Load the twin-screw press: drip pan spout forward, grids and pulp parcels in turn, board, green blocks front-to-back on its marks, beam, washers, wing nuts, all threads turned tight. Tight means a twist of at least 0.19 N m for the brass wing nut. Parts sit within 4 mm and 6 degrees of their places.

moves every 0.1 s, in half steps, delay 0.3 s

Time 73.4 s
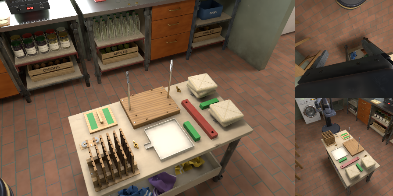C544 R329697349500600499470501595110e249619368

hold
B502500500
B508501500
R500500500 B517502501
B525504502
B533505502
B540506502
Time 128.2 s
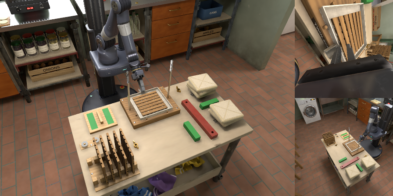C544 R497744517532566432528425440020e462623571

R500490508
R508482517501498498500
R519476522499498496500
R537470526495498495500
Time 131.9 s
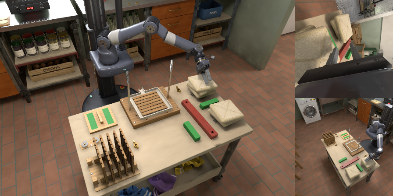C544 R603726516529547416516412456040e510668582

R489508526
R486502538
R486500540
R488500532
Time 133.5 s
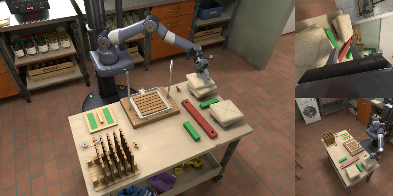C544 R599725527529544415515410458040e507659589

R464498598490502497500
R466502592490502497500
R472514575491500496500
R478526554489500495500
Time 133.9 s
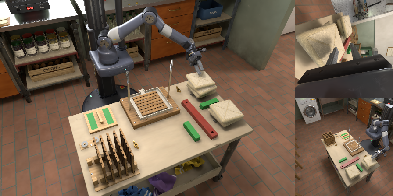C544 R591724549531536412513407466040e505652602

R484536539488500497500
R489536528490500497500
R492530516492500498500
R495520511
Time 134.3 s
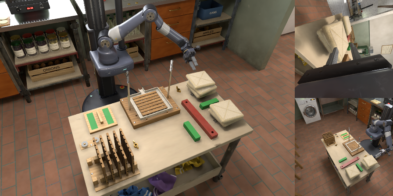C544 R586730563532528410510404474040e506655610

R497508503498500499500
hold
hold
R498498499
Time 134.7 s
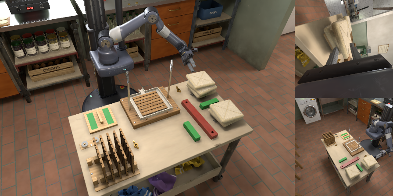C544 R586734565533524409509403478040e508659612

hold
R500502494
R501508488
R506514477499500498500
R508516469
R509512465
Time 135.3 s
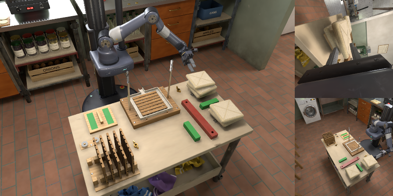C544 R586735564532524409509403478040e508660611

R509506467
R507504475
R504500485
R502498492
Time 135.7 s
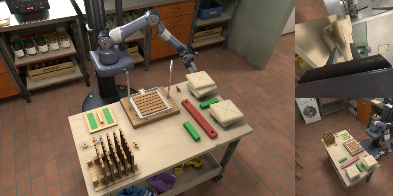C544 R588738558533523408508403478040e510663607

hold
hold
hold
R498498501500500500460
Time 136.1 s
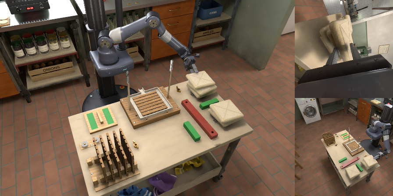C544 R589739555533523408508403478040e511664606

hold
hold
hold
hold
hold
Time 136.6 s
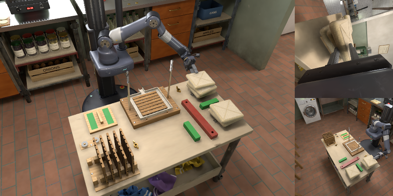C544 R589739555533523408508403478029e511664606

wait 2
R498490499
R498480499
R498466499
R498460499
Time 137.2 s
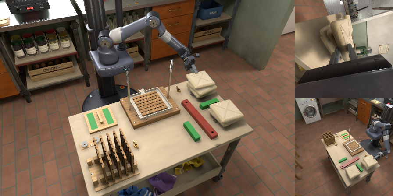C544 R589738555533524408508403478027e511663606

R498464501498500499500
R498474501
R498484501
R498490499
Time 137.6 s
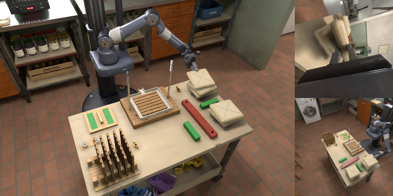C544 R589732555532524408508403477025e508659606

hold
hold
hold
hold
hold
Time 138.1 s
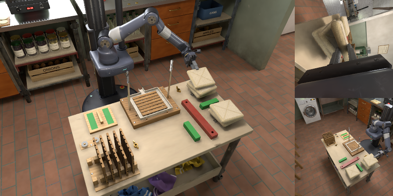C544 R589730555533524409508403477025e508658606

R498494501
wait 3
R498490499
R494482498494500498500
R484466500492496500500
R469452498487494503500
R453436496482494506500
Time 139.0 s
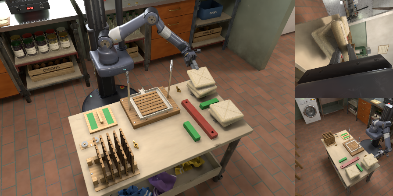C544 R589728555533523408508403478025e507657606

R440428493478492507500
R433422489476490506500
R430422484473492507500
R429424479473494507500
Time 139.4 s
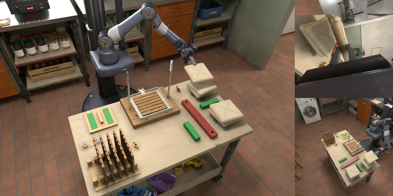C544 R580716554537514408513401490025e500645605

R429424477474494506500
R428422475472494503500
R427424477471496501500
R426426476471498501500
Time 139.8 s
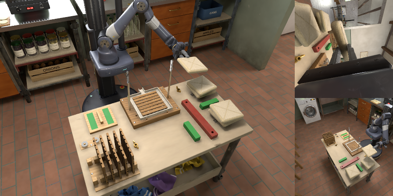C544 R564700550543500410519402509025e488632603

R426428476473498499500
R422430475474498497500
R419434477474500495500
R417438476477502492500
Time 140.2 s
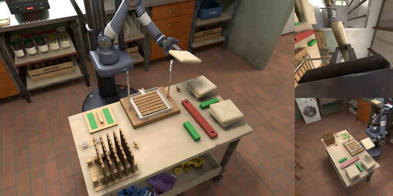C544 R549684545547483413520407529025e475623599

R415442478478502490500
R411452477482502489500
R408464472487504488500
R411484469495504488500
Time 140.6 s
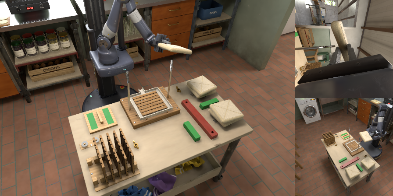C544 R531671540546466418516412545025e463617596

R416506464501504490500
R425534462510504492500
R438556459518504496500
R452576463525502500500
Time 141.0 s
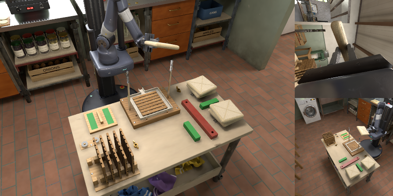C544 R512668533542460418510413548025e455614593

R465588466528502503500
R473594468530502504500
R479598470531502502500
R484598473529500499500
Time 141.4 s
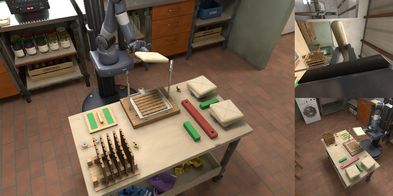C544 R501685525540477411512405530025e458616587

R491598473530500497500
R497596470528500495500
R504592468527500493500
R511586468521500491500
